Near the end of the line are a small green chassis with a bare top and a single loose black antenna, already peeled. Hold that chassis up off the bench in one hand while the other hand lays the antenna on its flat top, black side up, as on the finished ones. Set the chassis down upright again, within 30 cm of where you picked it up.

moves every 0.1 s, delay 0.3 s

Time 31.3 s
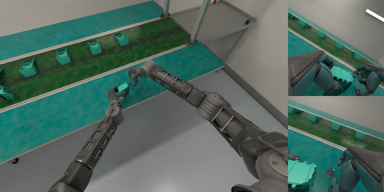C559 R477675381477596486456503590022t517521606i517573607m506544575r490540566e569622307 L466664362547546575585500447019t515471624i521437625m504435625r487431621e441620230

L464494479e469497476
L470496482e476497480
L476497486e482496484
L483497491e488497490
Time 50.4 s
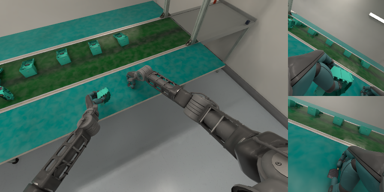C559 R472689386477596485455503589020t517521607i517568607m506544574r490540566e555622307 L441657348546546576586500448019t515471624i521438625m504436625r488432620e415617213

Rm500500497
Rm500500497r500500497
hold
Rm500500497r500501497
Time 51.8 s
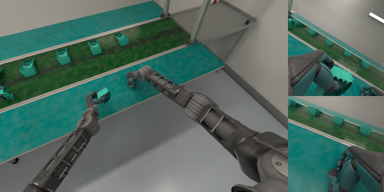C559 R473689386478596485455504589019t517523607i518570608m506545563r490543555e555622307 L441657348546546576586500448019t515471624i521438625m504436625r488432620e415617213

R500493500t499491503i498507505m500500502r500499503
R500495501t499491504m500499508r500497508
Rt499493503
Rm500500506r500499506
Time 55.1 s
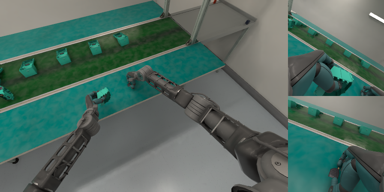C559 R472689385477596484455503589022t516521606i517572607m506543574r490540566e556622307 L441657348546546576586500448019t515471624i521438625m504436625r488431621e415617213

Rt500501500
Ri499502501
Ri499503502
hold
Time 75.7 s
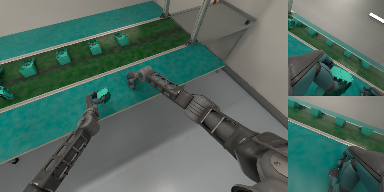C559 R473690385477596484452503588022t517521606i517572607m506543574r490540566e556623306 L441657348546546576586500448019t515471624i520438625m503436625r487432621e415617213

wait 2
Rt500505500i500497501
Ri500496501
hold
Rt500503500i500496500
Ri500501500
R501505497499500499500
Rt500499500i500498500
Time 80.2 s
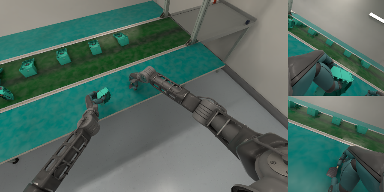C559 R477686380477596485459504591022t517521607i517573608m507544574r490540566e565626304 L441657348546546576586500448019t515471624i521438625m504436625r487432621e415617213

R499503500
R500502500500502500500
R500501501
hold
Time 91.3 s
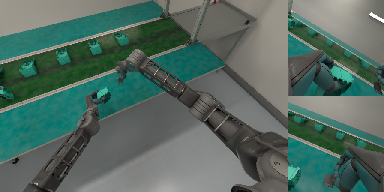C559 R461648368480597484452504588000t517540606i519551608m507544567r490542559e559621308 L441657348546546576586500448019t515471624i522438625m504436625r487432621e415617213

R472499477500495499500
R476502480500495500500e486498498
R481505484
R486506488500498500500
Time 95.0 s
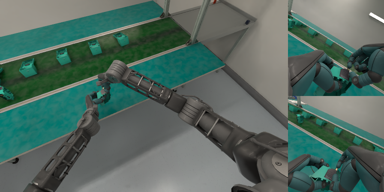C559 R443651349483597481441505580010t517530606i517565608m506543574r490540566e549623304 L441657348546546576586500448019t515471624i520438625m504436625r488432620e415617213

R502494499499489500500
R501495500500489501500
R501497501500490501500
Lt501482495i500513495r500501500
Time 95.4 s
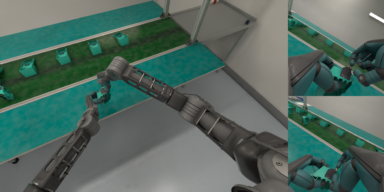C559 R444648349485597479434506575010t517530606i517565608m506543574r490540566e550622306 L441657348546546576586500448019t515471624i520438625m504436625r488432620e415617213

hold
hold
hold
hold
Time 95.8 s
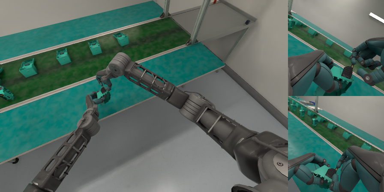C559 R445646349487596477425505565010t517530606i517565608m506543574r490540566e550620307 L441657348546546576586500448019t515471624i520438625m504436625r488432621e415617213

hold
hold
hold
hold
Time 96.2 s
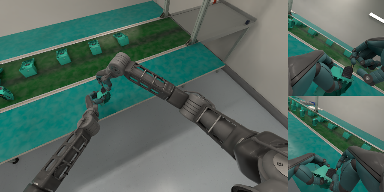C559 R445646349487596477425505566010t517530606i517565608m506543574r490540566e550620307 L441657348546546576586500448019t515471624i520438625m504436625r488432621e415617213

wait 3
R498502501500499499500
R497504501
R495506502
R494507502
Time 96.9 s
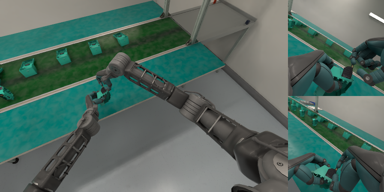C559 R445646349487596477425506566010t517530606i517565608m506543574r490540566e550620307 L441657348546546576586500448019t515471624i520438625m504436625r488432621e415617213

R493507501
R494506500
R496506498500501500500
R499505497500502500500
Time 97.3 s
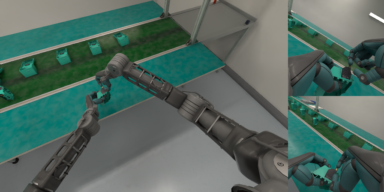C559 R443649349488597477424506565010t517530606i517565608m506543574r490540566e548620307 L441657348546546576586500448019t515471624i520438625m504436625r488432621e415617213

R501504497500504500500
R503503500501507500500
R504503501501510500500
R504503501501512500500
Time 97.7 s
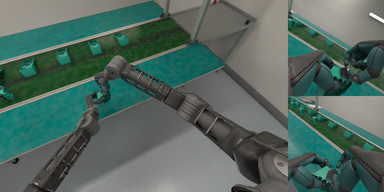C559 R441651349488597477425506566010t517530606i517565608m506543574r490540566e547621306 L441657348546546576586500448019t515471624i520438625m504436625r488432621e415617213

R503502501500512500500
R502501501500510500500
R501500501500506500500
R500500500
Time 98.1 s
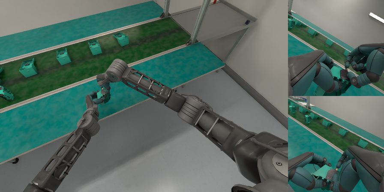C559 R443652349485597480434505575010t517530606i517565608m506543574r490540566e548623304 L441657348546546576586500448019t515471624i520438625m504436625r488432621e415617213

hold
hold
hold
hold
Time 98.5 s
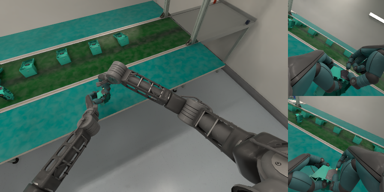C559 R443653349483597481442505581010t517530606i517565608m506543574r490540566e548624304 L441657348546546576586500448019t515471624i520438625m504436625r488432621e415617213

R500501500501500500500
R500502500502500501500
R500503500
R500504500
R500504500
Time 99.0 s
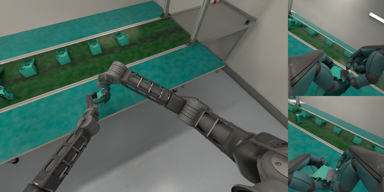C559 R443653349483597482442505581010t517530606i517565608m506543574r490540566e548624303 L441657348546546576586500448019t515471624i520438625m504436625r488432621e415617213

R500504500
R501504500
R501504500
R500505500 Lt503482495m501507497r499501500
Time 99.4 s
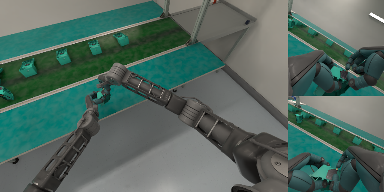C559 R443654349482597483442503581010t517530606i517565608m506543574r490540566e549624303 L441657348546546576586500448019t515471624i520438625m504436625r488432621e415617213

R500505500t500499501
R500499500 L500500500
hold
Rt500499502
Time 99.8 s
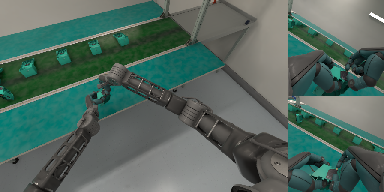C559 R443655349482597483442503581009t517530606i518565608m506543574r490540566e549625303 L441657348546546576586500449019t514471624i520438625m504435625r488431621e415617213

hold
hold
hold
R500501500
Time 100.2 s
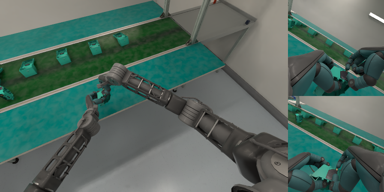C559 R443654350482597483442504581010t517529606i518565608m506543574r490540566e549625303 L441657348546546576586500448019t514471624i520438625m505436625r487431621e415617213

R500502500
Rt500493502i500505500
R499502501t499491502i499506500 Lt504482494
R498502502t499490502
R498503502t499493500i499502500
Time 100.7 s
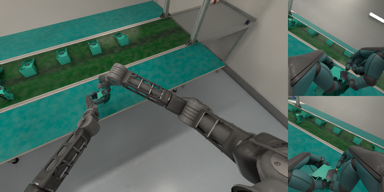C559 R443654349482597483442504581009t518530607i517565608m506543574r490540566e549625303 L441658348546546576586500448019t514471624i520438625m505436625r487431621e415617213

R498503502
Ri500499500 Lt506481495m500506498
Rt499499500
hold
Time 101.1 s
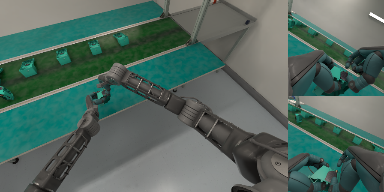C559 R442655350482597483442504581021t517521607i517571608m506543574r490540566e548624303 L441658348546546576586500448020t513472624i520439625m505436625r487431621e415617213

Rt499500501
R500503500t499501501
hold
Rt500501501
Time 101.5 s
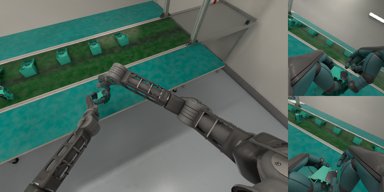C559 R442655350482597483442504581021t517521606i517570608m506543574r490540566e548624303 L441658348546546576586500448020t514472624i520438625m505436625r487431621e415617213

R501502500t500501501
Rt500501501
hold
Rt499501501
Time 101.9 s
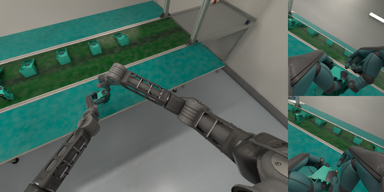C559 R442655350482597483442504581019t517523606i517570608m506543574r490540566e548624303 L441658348546546576586500449019t514471624i520438625m505435625r487431621e415617213

hold
R500501500 Lt507482495
R501496500
R503490502t499501502
R513484509 L499502500
R524480516t500500501 L499506500
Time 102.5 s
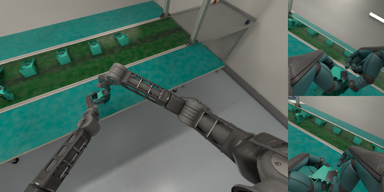C559 R442655350482597483442504581018t517524606i517570608m506543574r490540566e548624303 L441658348546546576586500448020t515471624i520438625m505435625r487431621e415617213

R537481523t501500499 L500512499500500501500t501482495m499505498r501501500
R544486527 L501516499
R544489527 L500522499499500502500e515516498
R538491524500500500500 L500524500e517517498
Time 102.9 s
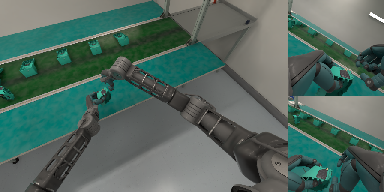C559 R449648355482597483442503581017t516524608i517570608m506543574r490540566e552623305 L441659348546546576586500448019t518471624i520438625m505436625r487432621e416617213

R527493518 L500524499500500501500e515514499
R518496511 L499519500501499501500e511509501
R508498505 L499513500500499501500t500483495r500501500e508506501
L499508500500500501500
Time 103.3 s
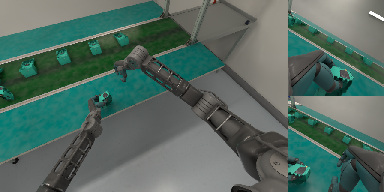C559 R466644365482597483442503581017t517524607i517570608m506543574r490540566e563621308 L441668348545547576585501448019t517471624i520438625m504436625r488433621e421623213

hold
hold
hold
hold
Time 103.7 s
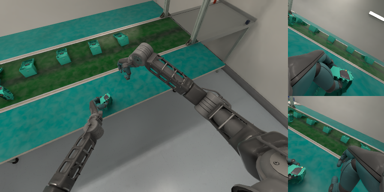C559 R469643367482597483442503581017t517524607i517570608m506543574r490540566e567620309 L441672348544547576586503448019t516471624i520438625m504436625r488433621e424626213

L500501500
L500502500
L500503500
L500503500
L500503500
L500503500t499483495r500502500
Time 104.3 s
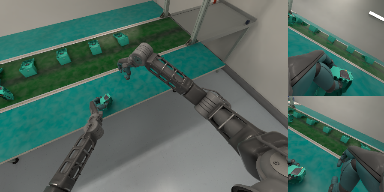C559 R469643367482597483442504581017t517524607i517570608m506543574r490540566e566620309 L441673348544547576586503448019t516471624i520438625m504436625r488433621e425626213

L500503500
L500503500
L500500500
L499499499
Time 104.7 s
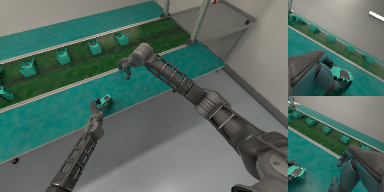C559 R469643367482597483442504581017t517524607i517570608m506543574r490540566e566620309 L441674348544547576586503448019t516471624i520438625m504436625r488433621e426627213

hold
L499500500r500503499
hold
hold
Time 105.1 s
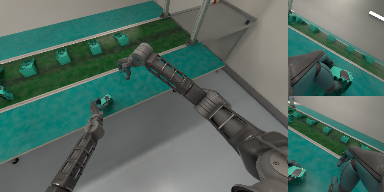C559 R469643367482597483442504581017t517524607i517570608m506543574r490540566e566620309 L441674348544548576586503448019t515471624i520438625m504436625r488433621e426627213

Lt500489497i500509497m501504498r500502500
Lt500497500i500502500m500501500r500501500
Lt500501500i500498500m500498500r500498500
Lt500503500i500496500m499496500r500496500
Lt500506500i500493500m500493500r500493500
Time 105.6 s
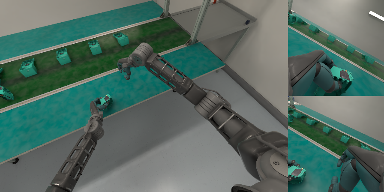C559 R469643367482597483442504581017t517524607i517570608m506543574r490540566e566620309 L441674348544547576586503448020t515472624i520438625m504436625r488433621e426627213

Lt500520500i500480500m500483500r500483500
Lt500519500i500481500m501483500r500486500
Lt500513500i501486500r500489500
Lt500504500
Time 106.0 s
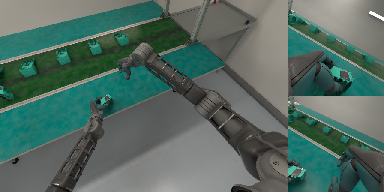C559 R469643367482597483442504581017t517524607i517570608m506543574r490540566e566620309 L441674348544547576586503448030t515476624i520432625m503430625r488428622e426627213

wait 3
L499499499t500503500i500497500m500497500r500497500
L498498496
L495495491
L492490484
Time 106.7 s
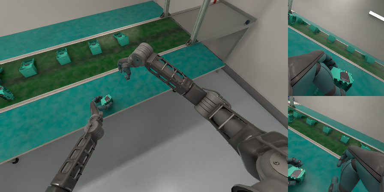C559 R469643367482597483442504581017t517524607i517570608m506543574r490540566e566620309 L441674348544547576586503448062t515492625i521415625m504415625r488414622e426627213

L487486478
L483480472
L482474469e466486469
L483469469e466481470
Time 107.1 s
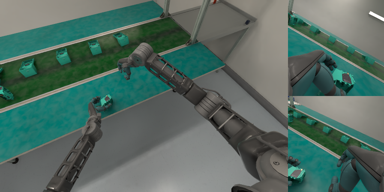C559 R469643367482597483442504581017t517524607i517570608m506543574r490540566e566620309 L438671343544547576586503449068t515495625i521412626m504412625r488411622e419626207

L484467473e470479473
L487470478
L491476484
L494484489
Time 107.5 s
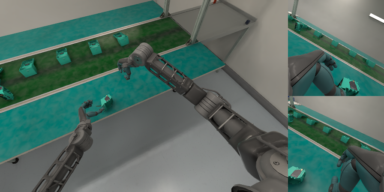C560 R472642366482597483440504580017t517524607i517570608m506543574r490540566e571619309 L436661330543548577587503450068t515495625i521412626m504412625r488411622e415620194

L497489494
L498495498
hold
L500500500
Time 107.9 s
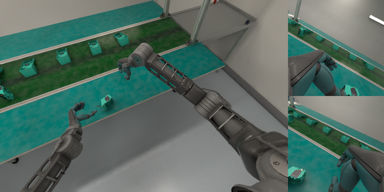C559 R469643367482597483442504581017t517524607i517570608m506543574r490540566e567620309 L428652324544548576586503449068t515495625i521412626m504412625r488411622e401615189

hold
hold
hold
hold
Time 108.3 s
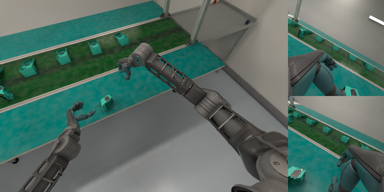C559 R469643367482597483442504581017t517524607i517570608m506543574r490540566e566620309 L427650324544547576586503448068t515495625i521412626m504412625r488411622e401615189

hold
hold
hold
hold
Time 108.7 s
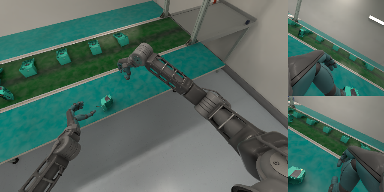C559 R469643367482597483442504581017t517524607i517570608m506543574r490540566e566620309 L427650324544547576586503448068t515495625i521412626m504412625r488411622e401615189

hold
hold
hold
hold
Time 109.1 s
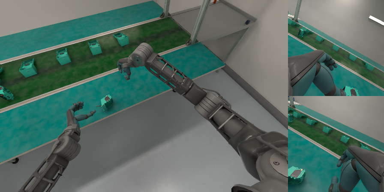C559 R469643367482597483442504581017t517524607i517570608m506543574r490540566e566620309 L427650324544547576586503448068t515495625i521412626m504412625r488411622e401615189

done
